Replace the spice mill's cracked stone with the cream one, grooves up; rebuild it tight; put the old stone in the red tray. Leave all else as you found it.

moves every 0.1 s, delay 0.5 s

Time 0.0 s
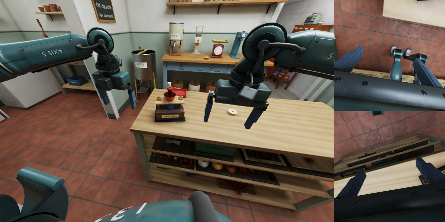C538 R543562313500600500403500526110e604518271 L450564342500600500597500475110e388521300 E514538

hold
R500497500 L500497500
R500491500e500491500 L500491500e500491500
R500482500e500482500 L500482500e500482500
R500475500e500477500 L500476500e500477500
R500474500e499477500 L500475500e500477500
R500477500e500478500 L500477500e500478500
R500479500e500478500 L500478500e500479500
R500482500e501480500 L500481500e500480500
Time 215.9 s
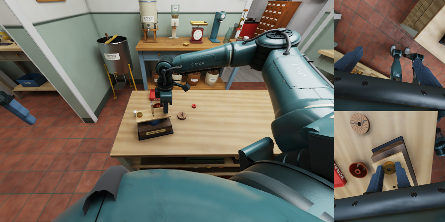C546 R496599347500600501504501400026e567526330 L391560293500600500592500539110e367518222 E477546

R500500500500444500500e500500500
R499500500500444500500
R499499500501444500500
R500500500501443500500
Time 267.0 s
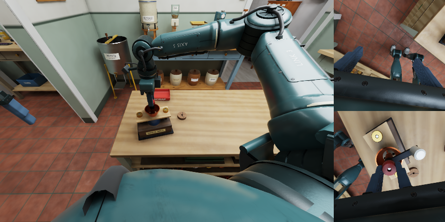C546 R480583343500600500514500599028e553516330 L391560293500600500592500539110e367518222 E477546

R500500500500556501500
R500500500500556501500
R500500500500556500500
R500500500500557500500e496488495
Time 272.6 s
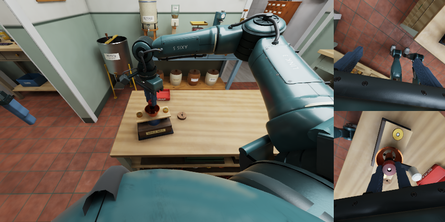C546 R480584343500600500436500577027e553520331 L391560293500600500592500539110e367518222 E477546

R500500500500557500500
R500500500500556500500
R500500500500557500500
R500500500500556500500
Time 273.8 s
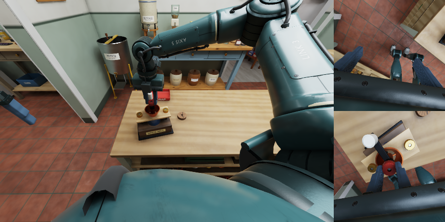C546 R480584343500600500597500477027e550509328 L391560293500600500592500539110e367518222 E477546

R501500500500534500500
hold
hold
hold
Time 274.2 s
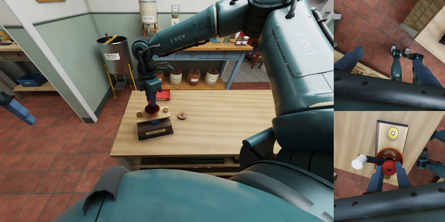C546 R480584343500600500556500417027e548504325 L391560293500600500592500539110e367518222 E477546

R500500500500477500512
R500500500500454500500
R500500500500444500500
R500500500500444500500e505509504
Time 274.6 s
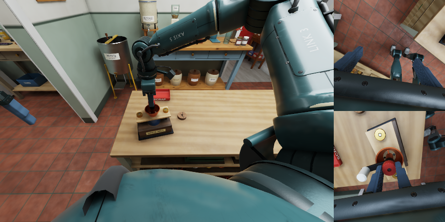C546 R480584343500600500510500400027e547502324 L391560293500600500592500539110e367518222 E477546

R500500500500443500500
R500500500500443500500
R500500500500444500500
R500500501500444501500
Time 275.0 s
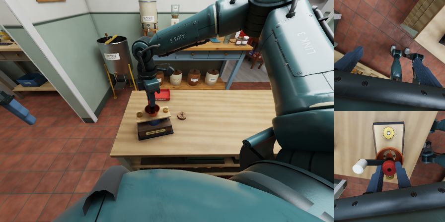C546 R480584343500600500550500414027e548504325 L391560293500600500592500539110e366518222 E477546

R500500500500444500500e504508503
R500501500500443500500
R500500500500443500500
R500500500500444500500
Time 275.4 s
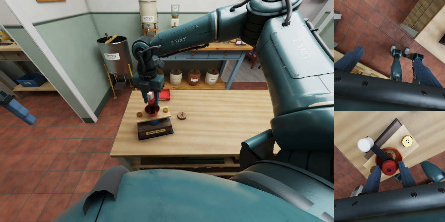C546 R480583343500600500598500480039e550508327 L391560293500600500592500539110e366518222 E477546

R500500500500444500500e502506502
R500500500500444500500
R500500500500445500500
R500500500500452500461
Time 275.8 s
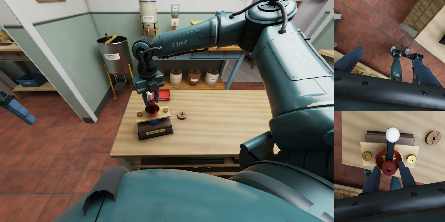C546 R480584343500600500581500559039e551513329 L391560293500600500592500539110e367518222 E477546

R500500500500490501500
R500500500500532500500e499493498
R500500500500552500500
R500500500500556500500
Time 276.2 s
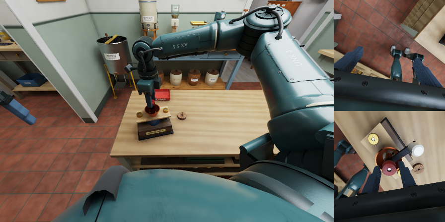C546 R480584343500600500511500599039e552516330 L391560293500600500592500539110e367518222 E477546

R500500500500556500500
R500500500500557500500e497490497
R500500500500556500500
R500500501500556500500
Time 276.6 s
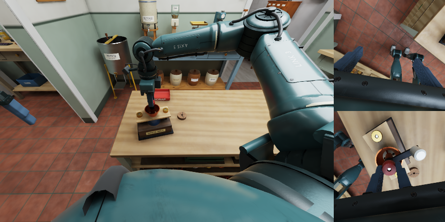C546 R480584343500600500514500599027e553517330 L390560293500600500592500539110e366518222 E477546

R500500501500556500500
R500500501500556500500e496490496
R500500501500556500500
R500500501500556500500
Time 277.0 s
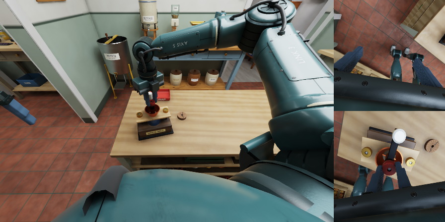C546 R480584343500600500583500556027e552514329 L391560293500600500592500539110e366518222 E477546

R501501501500556500500e496488495
R501501501500553500500
R501500501500534500500
hold
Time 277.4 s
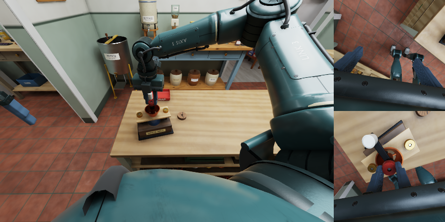C546 R480584343500600500597500476027e550510328 L391560293500600500592500539110e366518222 E477546

hold
hold
R501500501500524500500
R501500501500543500500
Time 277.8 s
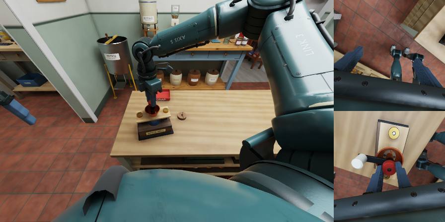C546 R480584343500600500554500416027e549505326 L391560293500600500592500539110e367518222 E477546

R501500501500533500500
R501500500500514500500
hold
hold
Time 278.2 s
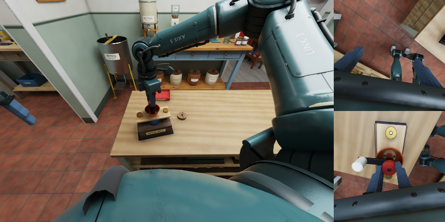C546 R480584343500600500547500412027e548505325 L391560293500600500592500539110e367518222 E477546

R501500500500502500514
hold
hold
hold
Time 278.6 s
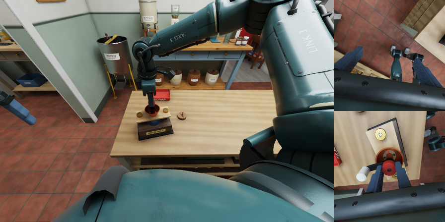C546 R480584343500600500512500401027e547502324 L391560293500600500592500539110e367518222 E477546

hold
hold
R500492500
R500484501500496499500
